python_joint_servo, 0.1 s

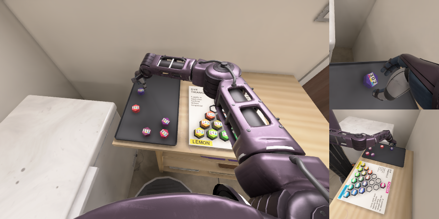R joints 84 9 -98 66 67 -48 36, 618 75 920, -1 0 -100, 86 51 -1, 41, tips 13 12 105, 20 66 105, 5 66 106, -8 33 55, -17 33 50. Torso joints 676. Base. Camera 124 -6 1386, 57 -5 -82, -8 -100 0
arm.servo_j([1.457, 0.165, -1.704, 1.148, 1.170, -0.830, 0.625])
arm.gripper.move(0.041)
arm.move_thumb(0.013, 0.012, 0.105)
arm.move_index(0.020, 0.066, 0.105)
arm.move_middle(0.005, 0.066, 0.106)
arm.move_ring(-0.008, 0.033, 0.055)
arm.move_little(-0.017, 0.033, 0.050)
torso.move(0.676)
base.move(0.000, 0.000, 0.000)

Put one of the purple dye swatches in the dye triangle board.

arm.servo_j([1.425, 0.105, -1.701, 1.043, 1.176, -0.799, 0.572])
arm.move_middle(0.005, 0.066, 0.105)
